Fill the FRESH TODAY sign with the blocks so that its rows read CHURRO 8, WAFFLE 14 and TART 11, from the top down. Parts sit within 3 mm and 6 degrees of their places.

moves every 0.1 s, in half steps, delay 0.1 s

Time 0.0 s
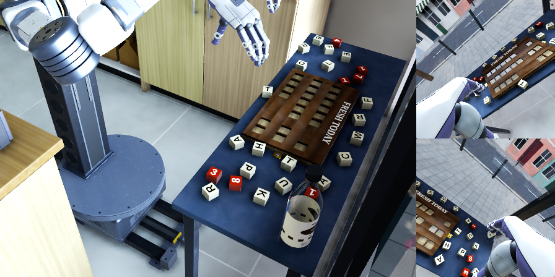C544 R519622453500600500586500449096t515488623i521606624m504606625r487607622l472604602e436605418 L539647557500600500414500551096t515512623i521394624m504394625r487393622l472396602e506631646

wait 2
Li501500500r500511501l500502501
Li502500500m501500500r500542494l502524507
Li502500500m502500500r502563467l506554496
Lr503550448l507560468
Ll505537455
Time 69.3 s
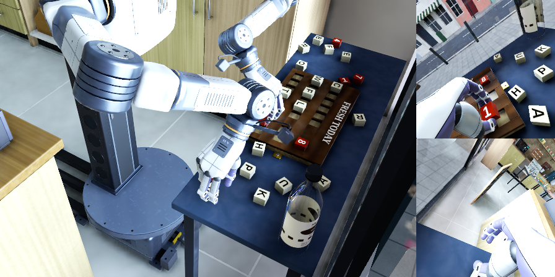C544 R509683400498600502440501420042t515518624i524575626m506575625r490541566l479539560e461599391 L541689473503599487414509551026t515475624i524434626m507433625r490457556l478459551e563635564

R458498416497434496500e382510463 Lt501490498
R470500438496452498500e399520471 Lt501491498
R481500461498470498500e435514486
R492500481498484500500 L500502502
hold
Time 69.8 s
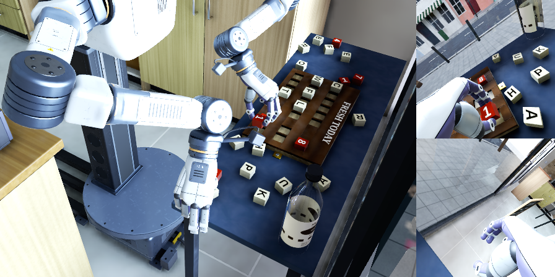C544 R501683383501600500480500402042t515518624i524575626m506575625r490541566l479539560e435600383 L540690472503599487414509549026t515475624i524434626m507433625r490457556l478459551e563637560

hold
hold
hold
L500502500
L502508500498500500500
L502512500
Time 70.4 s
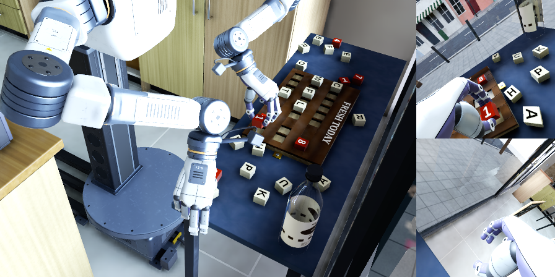C544 R501683383500600499481499402042t515518624i524575626m506575625r490541566l479539560e434600383 L540690472503599487414509549026t515475624i524434626m507433625r490457556l478459551e563637560

L502514500
L502512500498498500500
L502512500
L500512500498500500500
L500512500
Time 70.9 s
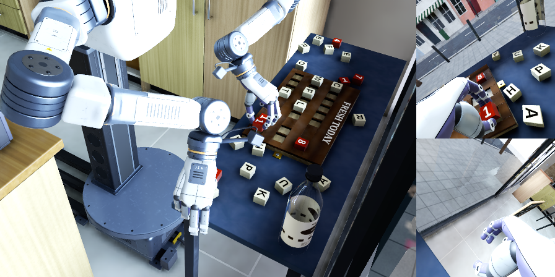C544 R501683383500600499481499402042t515518624i524575626m506575625r490541566l479539560e434600383 L540693472504599486413510549026t515475624i524434626m507433625r490457556l478459551e562639561

L498510504
L497504508
L497502506506500503500e503490494
L500504498516500504500
L503508494520500504500
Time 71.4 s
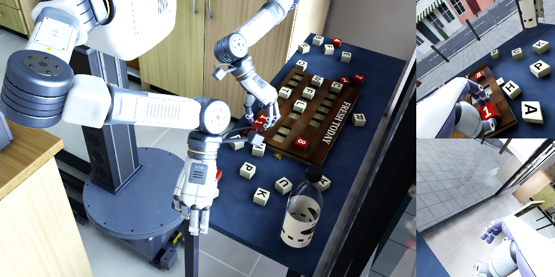C544 R501682383500600499481499402042t515518624i524575626m506575625r490541566l479539560e434600383 L540695473503599487413509549026t516474624i524433626m507433625r490457556l478459551e562640562

L503510492518500504500
L503508494512500503500t501490498m499504499
hold
L500502500502500500500
hold
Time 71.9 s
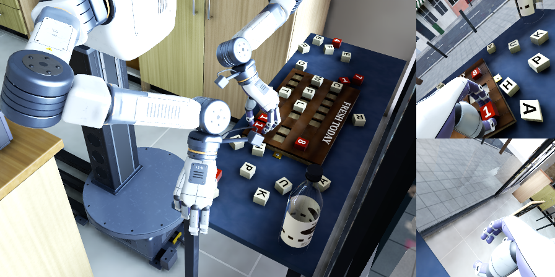C544 R501683383500600499481499402042t515518624i524575626m506575625r490541566l479539560e434600383 L540697472500600498413501550026t516474624i524433626m506433625r490457556l478459551e562638556

hold
Lt500493499i500504499m500503499
Lt500498500i500501500m500501500
Lt500502500i500498500m500498500
Lt500504500i500496500m500496500
Lt500506500i500491500m500493500r500500501l500500501
Lt500508500i500490499m500494500r500502503
Lt500508500i499492499r500501503l501502505
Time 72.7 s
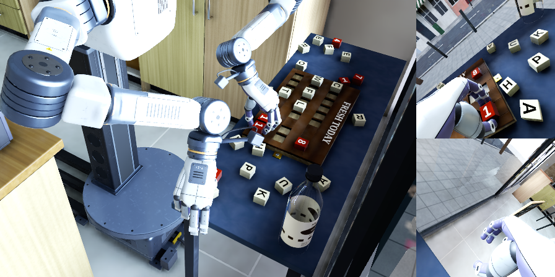C544 R501683383500600499481499402042t515518624i524575626m506575625r490541566l479539560e434600383 L540697472500600499413501550034t515478624i524429626m506429625r490457556l478459551e562638556

L500500498i500498500r500502506l500501503
L500496498t500502500i500502500r500501505l501502504
L500488500t500498500r500500504l501502503
L502476500t500497500r500500502l501501503
L504462502i500501500r500500502
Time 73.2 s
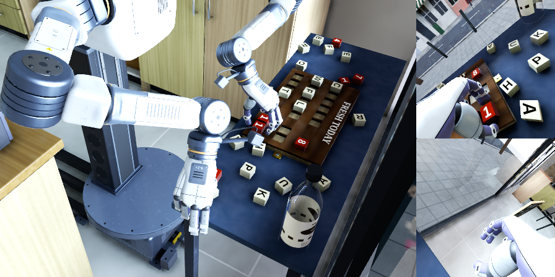C544 R501683383500600499481499402042t515518624i524575626m506575625r490541566l479539560e434600383 L540696472500600499413501550045t515484624i524424625m506425625r490459564l479461557e562638556

L509454509500498500500
L519458523500496500500r500500501l500500501e509470523
L533468538500492500500
L547482558500490500500
L559492574502488500500
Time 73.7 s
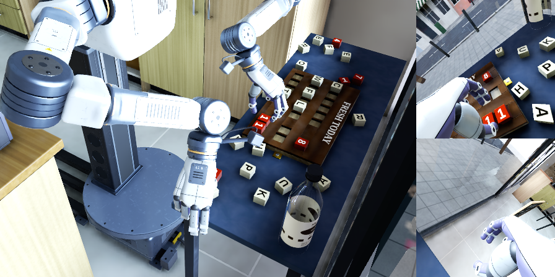C544 R501683383500600499481499402042t515518624i524575626m506575625r490541566l479539560e434600383 L544687476500600498412501547042t515482624i524425625m506425625r490459566l479462559e564632561

L566496581502488500500e496478598
L568494581500486500500e490474597
L570494583500486500500e482474594
L570494583502486500500e478474594
L570494583502486500500
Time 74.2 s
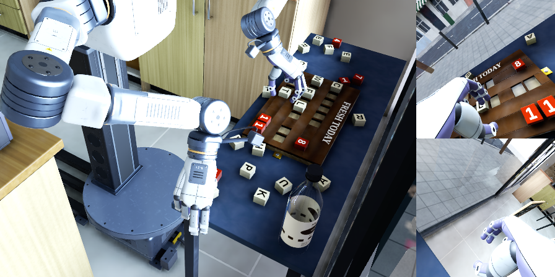C544 R501683383500600499481499402042t515518624i524575626m506575625r490541566l479539560e434600383 L560685495500600499407501537042t515482624i524425625m506425625r490459566l479462559e563627584

L568494581500486500500
L568494581500486500500
L565496579502486500500
L558496570502488500500
L549496559500490500500
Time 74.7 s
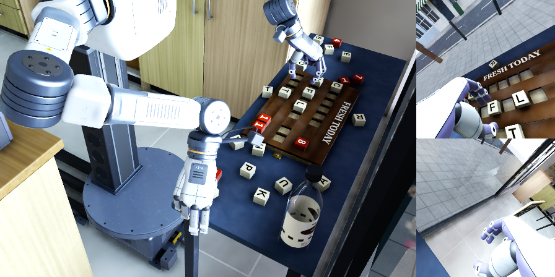C544 R501683383500600499481499402042t515518624i524575626m506575625r490541566l479539560e434600383 L577683516500600500403500526042t515482624i524425625m506425625r490459566l479462559e555622605

L531498538500494500500
L517500522500496500500
L507500507
hold
hold
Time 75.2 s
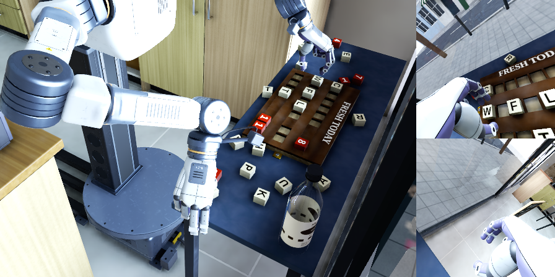C544 R501683383500600499481499402042t515518624i524575626m506575625r490541566l479539560e434600383 L585683525500600500402500521042t515482624i524425625m506425625r490459566l479462559e551620612

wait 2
R496500500 L500500496 B500500501
R494500497 L501500494 B500500503
R491500495500502500500 L501500490500502498500e507494491 B500500505
R487500494 L500500486 B500500506
R483500492500504500500 L500500482500504500500 B500500508
